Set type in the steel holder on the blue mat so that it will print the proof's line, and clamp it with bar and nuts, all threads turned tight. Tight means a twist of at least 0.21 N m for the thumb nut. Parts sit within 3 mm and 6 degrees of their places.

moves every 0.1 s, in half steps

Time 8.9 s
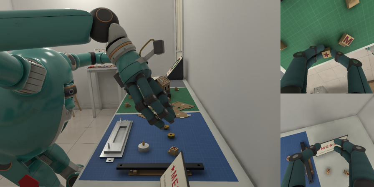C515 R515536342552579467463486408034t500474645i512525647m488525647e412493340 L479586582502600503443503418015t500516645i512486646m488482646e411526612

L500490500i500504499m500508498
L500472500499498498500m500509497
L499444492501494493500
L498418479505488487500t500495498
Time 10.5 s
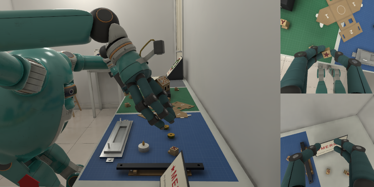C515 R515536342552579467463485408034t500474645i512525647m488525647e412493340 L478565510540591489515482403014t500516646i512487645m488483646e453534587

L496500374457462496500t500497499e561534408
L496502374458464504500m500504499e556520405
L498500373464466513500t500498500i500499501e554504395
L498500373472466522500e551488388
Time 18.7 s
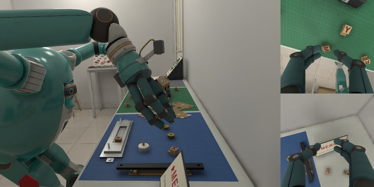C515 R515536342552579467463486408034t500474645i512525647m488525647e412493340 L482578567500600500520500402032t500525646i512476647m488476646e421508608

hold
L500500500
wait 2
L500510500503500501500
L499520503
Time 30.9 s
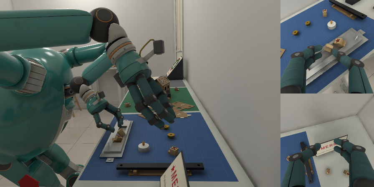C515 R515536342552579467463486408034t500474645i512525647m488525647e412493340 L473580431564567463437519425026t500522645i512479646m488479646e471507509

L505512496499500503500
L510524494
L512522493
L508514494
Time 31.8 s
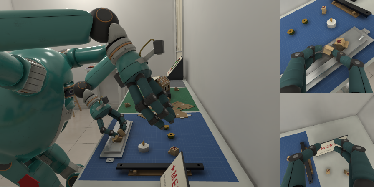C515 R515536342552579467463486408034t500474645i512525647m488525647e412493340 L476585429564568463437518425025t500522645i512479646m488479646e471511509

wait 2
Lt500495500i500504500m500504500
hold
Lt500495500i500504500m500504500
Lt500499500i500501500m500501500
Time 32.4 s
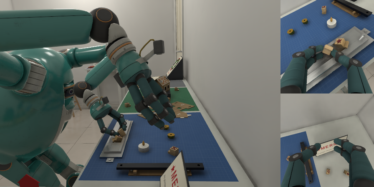C515 R515536342552579467463486408034t500474645i512525647m488525647e412493340 L476585429564568463437518425017t500517645i512483646m488482646e471511509

Lt500497499i500502500m500502500
Lt500494498i500505499m500504499
Lt500492497i500506498m500506498
Li500506498
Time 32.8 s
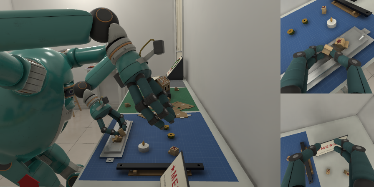C515 R515536342552579467463486408034t500474645i512525647m488525647e412493340 L476585429564568463437518425013t500515645i512483647m488486646e471511509

L500492500t500493498i500508497m500504499
L500480500m500502500
L503472501490492508500i500509497
L504472500472478520500e509506533
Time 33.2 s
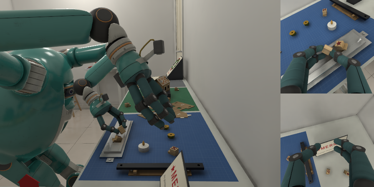C515 R515536342552579467463486408034t500474645i512525647m488525647e412493340 L476581429563568462438515423011t500514645i512483646m488488645e472510510

L510478502457466533500
L518480501448458541500t500494498i500508498
L522486502445454544500t500495498i500507498
L524486501446452546500m500499500
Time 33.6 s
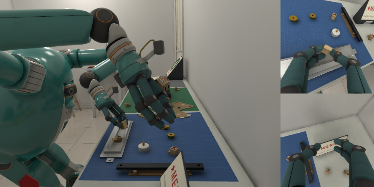C515 R515536342552579467463485408034t500474645i512525647m488525647e412493340 L479577429556570455465471411011t500514645i512483647m488488645e475519522

L524490501448454547500t500496499i500507498
L525492503449452549500t500497499i500506498e500562548
L524494501451452550500i500507498
L524494501454454551500m500499501
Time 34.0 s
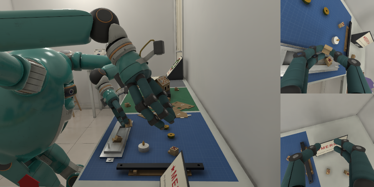C515 R515536342552579467463486408034t500474645i512525647m488525647e412493340 L484575430549570448507438422012t500514645i512483647m488487645e475533532

L526496500453454554500
L527500502456452555500m500501500
L527500502458452556500
L524500501458454556500t500497499i500505498m500501499e480556515
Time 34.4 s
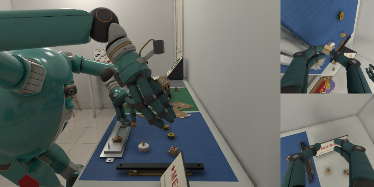C515 R515536342552579467463486408034t500474645i512525647m488525647e412493340 L490575430540569440562431463012t500514645i512483647m488487646e471547538

L526502500461454557500t500498499
L526504500462454561500m500499500
L527506502463454563500t500497499i500506498m500500501
L527508502465456562500t500494498i500507498m500502500
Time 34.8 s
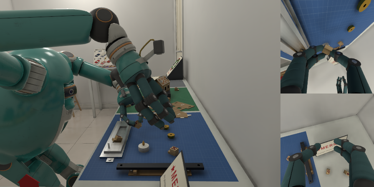C515 R515536342552579467463486408034t500474645i512525647m488525647e412493340 L495575430532566432592462506013t500515645i512483646m488487646e466559539

L528510499466456564500t500493497i500508497m500503499
L528514499468456565500t500493498i500508498
L527518502472462559500t500495498i500507498m500501499e478534489
L527524502479470550500
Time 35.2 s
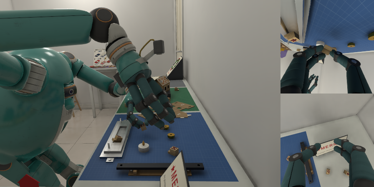C515 R515536342552579467463486408034t500474645i512525647m488525647e412493340 L500578430525563426593507537011t500514645i512483647m488489645e460569537

L522526502487480531500t500496499i500506498m500499501
L511524500495490513500t500497499m500498501
L502518499
Lt500497499
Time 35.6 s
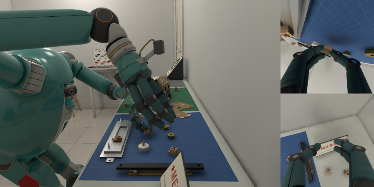C515 R515536342552579467463486408034t500474645i512525647m488525647e412493340 L504583430522561424584528547012t500514645i512483647m488487646e458572536

Lt500498499i500505498
L500500500
hold
Lt500496499i500506499m500501500
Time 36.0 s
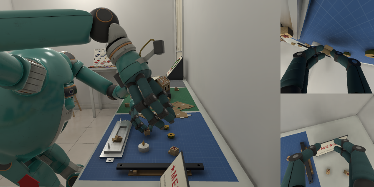C515 R515536342552579467463486408034t500474645i512525647m488525647e412493340 L504583430522561424584527546013t500515645i512484646m488487646e458572536

Lt500494498i500507498
Lm500502499
Lt500495499i500506498m500501500
L500504500t500497499i500505498m500499500
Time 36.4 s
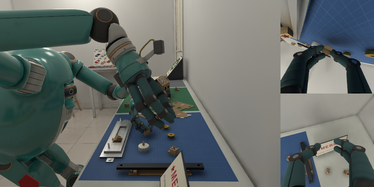C515 R515536342552579467463486408034t500474645i512525647m488525647e412493340 L504583430522561424584527546011t500515645i512484647m488488645e458572536

L500512500t500498499
L500520500t500499499i500504499m500498500
L500520500i500503499
L500516500t500497499i500504499
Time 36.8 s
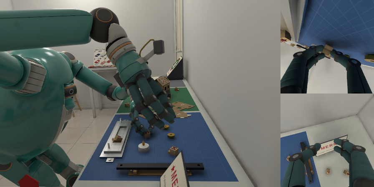C515 R515536342552579467463486408034t500474645i512525647m488525647e412493340 L504587430522561424584527546013t500516645i512484647m488487646e457573537

Lt500494498i500506498m500502500
L500504500501500502500t500492497i500508498m500505499
Lt500492497i500508497
hold
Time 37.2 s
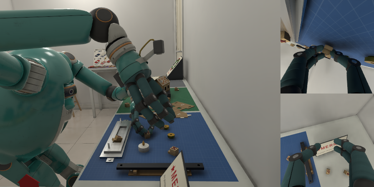C515 R515536342552579467463486408034t500474645i512525647m488525647e412493340 L504587430522561424584528546012t500515645i512484647m488486646e457574536

Lt500496499i500504499m500502499
L500508500t500501500i500499500m500499500
Lt500502500i500498500m500498500
Lt500503500i500497500m500497500
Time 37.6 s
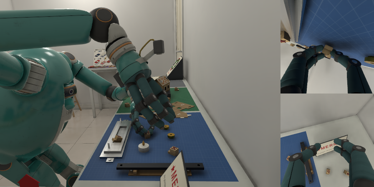C515 R515536342552579467463486408034t500474645i512525647m488525647e412493340 L504587430522561424584528546015t500516645i512482647m488485646e457574536

Lt500504500i500496500m500496500
Lt500506500i500495500m500494500
L500494504i500497500m500495500
L498472512i500499500m500495501
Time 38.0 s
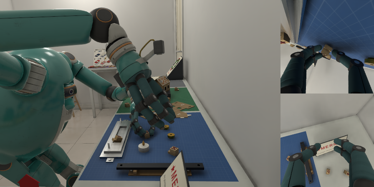C515 R515536342552579467463486408034t500474645i512525647m488525647e412493340 L503588430522561424584528546026t500522645i512478647m488479646e457574537

L495452513504506494500m500498501
L487438505511514489500m500500501
L481440495523528477500m500501500
L474456485538546465500
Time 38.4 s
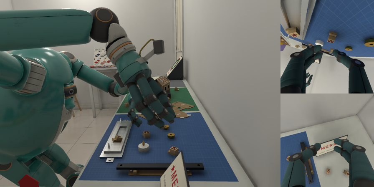C515 R515536342552579467463486408034t500474645i512525647m488525647e412493340 L501576432519566427591516539028t500523645i512478647m488477647e462566537

L470472480543560458500
L469480478546566459500
L470486480544570465500
L470490480541574468500
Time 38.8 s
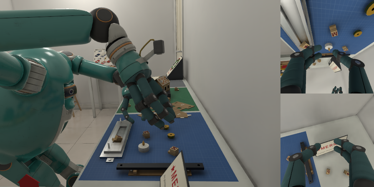C515 R515536342552579467463485408034t500474645i512525647m488525647e412493340 L495572428510583445598483492028t500523645i512478647m488478647e471547528

L472494479539576473500
L471498477536578477500
L469502478535582481500
L469506478533584486500
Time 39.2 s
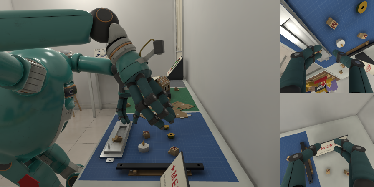C515 R515536342552579467463485408034t500474645i512525647m488525647e412493340 L488571424500595467572477435028t500523645i512478647m488478647e472533513

L469510478529584492500
L469516478527584497500
L472522479522570500500
L479526485512544502500
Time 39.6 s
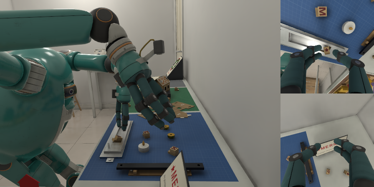C515 R515536342552579467463485408034t500474645i512525647m488525647e412493340 L483574420491599488528491404028t500523645i512478647m488478647e466526496

L486522493504522500500
L495510498502508499500
L499502498
hold
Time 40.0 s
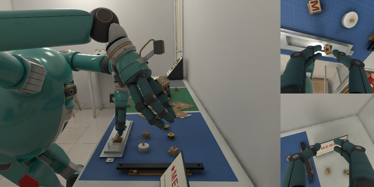C515 R515536342552579467463485408034t500474645i512525647m488525647e412493340 L480577418489599494513495401028t500523645i512478647m488478647e465526493

hold
hold
L495514498503500492500
L492526497508498484500
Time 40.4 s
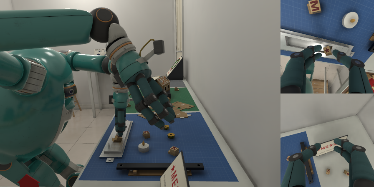C515 R515536342552579467463485408034t500474645i512525647m488525647e412493340 L479579418493600496513497401028t500523645i512478647m488478647e465526493

L492530497507498486500
L497526499
L500518500
hold
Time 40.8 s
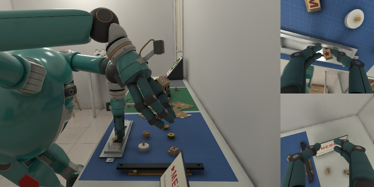C515 R515536342552579467463486408034t500474645i512525647m488525647e412493340 L479584418497600498513498401028t500523645i512478647m488478647e464528491

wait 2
Lt500495500i500505500m500505500
hold
Lt500495500i500505500m500505500
Lt500499500i500501500m500501500
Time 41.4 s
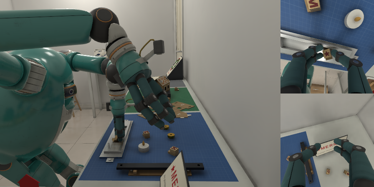C515 R515536342552579467463486408034t500474645i512525647m488525647e412493340 L479584418497600498513498401019t500518645i512482647m488482647e464528491

Lt500496499i500504499m500503499
Lt500498500i500503500m500503500
Lt500498499i500502499m500502499
Lt500496499i500503499m500504499
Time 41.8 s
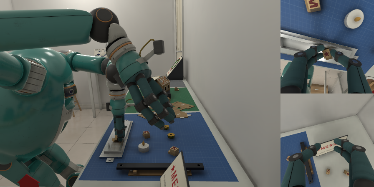C515 R515536342552579467463486408034t500474645i512525647m488525647e412493340 L479584418497600498513498401015t500516645i512485646m488483647e464528491

Lt500493497i500505498m500507498
hold
L500494500498504496500t500493498i500504499m500508498
L497482499499510492500t500494498m500508497
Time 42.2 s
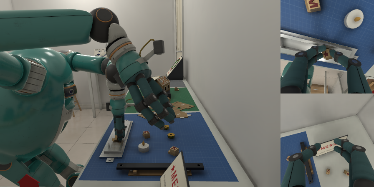C515 R515536342552579467463486408034t500474645i512525647m488525647e412493340 L479584418498600498512498401010t500514644i512489645m488483647e464528492

L497476497500524485500m500509497
L494478496502540473500
L494484496505550465500
L495492498509554464500e502484499
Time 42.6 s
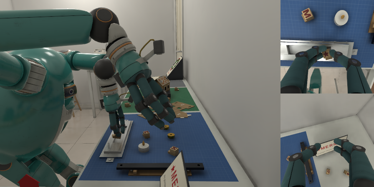C515 R515536342552579467463486408034t500474645i512525647m488525647e412493340 L478579417515599497486500401010t500514644i512490645m488483647e465523493

L495498498510548468500t500495498i500500501
L496506500509536475500t500496499
L498506501505522485500m500508497
L500504500501510493500m500507498
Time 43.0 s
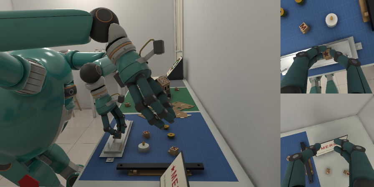C515 R515536342552579467463486408034t500474645i512525647m488525647e412493340 L478579417533594497460511409010t500515645i512490645m488484647e465521493

Lt500497499i500499500m500505498
Lt500498500i500498500m500504499
Lt500499500i500497500
Lt500499500m500504499
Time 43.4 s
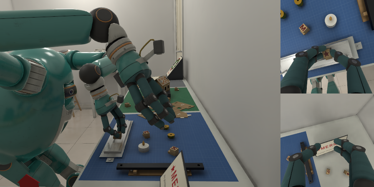C515 R515536342552579467463486408034t500474645i512525647m488525647e412493340 L478579417534594496459511410012t500515646i512489645m488483647e465521493

Lt500499500i500498501m500503499
hold
hold
L500506496505502507500
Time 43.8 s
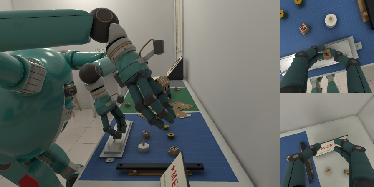C515 R515536342552579467463486408034t500474645i512525647m488525647e412493340 L478579417534594497459511409014t500516646i512487646m488484647e465521493

L501510491510506513500t500499499i500499500
L499512492508506510500
L500512496503502503500m500502499
L504508500t500497499i500501500m500503499
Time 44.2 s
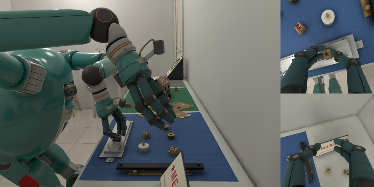C515 R515536342552579467463486408034t500474645i512525647m488525647e412493340 L478582415528596500455513411014t500516646i512486646m488484647e463523489

L506504500t500494498i500503499m500505499
L500504500498500490500t500492497i500505498m500507498
L494506500498500479500t500494498
L492506501499500477500i500502500m500507498
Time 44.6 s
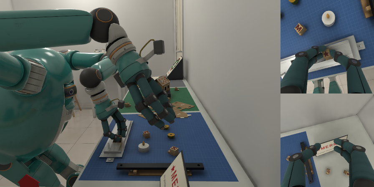C515 R515536342552579467463486408034t500474645i512525647m488525647e412494340 L478583415535594500457516411010t500514645i512490645m488483647e463522490

L493504499499500483500t500497499i500499500m500506498
L495504498499500492500
L497504499t500498500i500498501m500505499
L500504500
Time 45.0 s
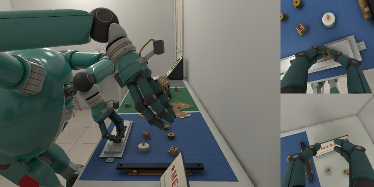C515 R515536342552579467463486408034t500474645i512525647m488525647e412493340 L477584415542591499458519411011t500515645i512489645m488483647e463522489

hold
Lt500499499i500499500m500505498
Lt500500499
Li500499500m500504499
Lm500504499
Lt500498500i500501500
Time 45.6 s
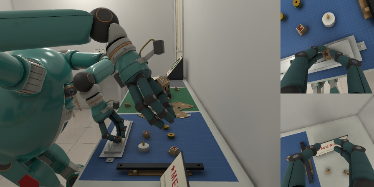C515 R515536342552579467463486408034t500474645i512525647m488525647e412493340 L477584415542591499458518411013t500515645i512487646m488483647e463522489

Lt500499500i500501500m500502499
Lt500501500i500499500m500499500
Lt500503500i500497500m500498500
Lt500504500i500496500m500497500
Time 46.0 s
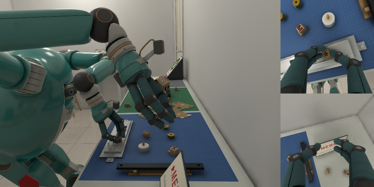C515 R515536342552579467463486408034t500474645i512525647m488525647e412493340 L477584415542591499458518411014t500515644i512486646m488481647e463522489

Lt500506501i500495500m500496500
Lt500510501i500491500m500494499
Lt500512502m500496500
Lt500512502i500494501m500498500
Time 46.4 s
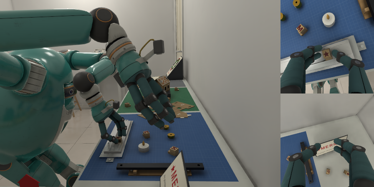C515 R515536342552579467463486408034t500474645i512525647m488525647e412493340 L477584415542591499458518411027t500521644i512478646m488476647e463522489

Lt500511502
L499500498t500510502
L500488500t500509502
L505472502497498503500
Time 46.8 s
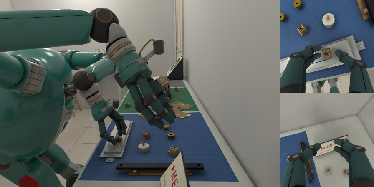C515 R515536342552579467463486408034t500474645i512525647m488525647e412494340 L477583415542591499458518411036t500529646i512476647m488476647e463521489

L529454514483488511500t500499500
L557448528472478520500t500495500
L587464542474464530500t500494499
L599486546483456537500
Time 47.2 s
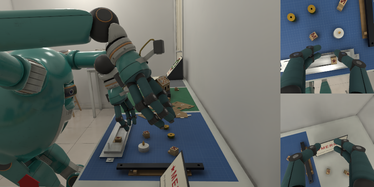C515 R515536342552579467463486408034t500474645i512525647m488525647e412493340 L491573422527596490476497403033t500526646i512476647m488476647e469520500

L587500538496460536500
L565508527507470532500
L550514521511478528500
L534520514509484522500
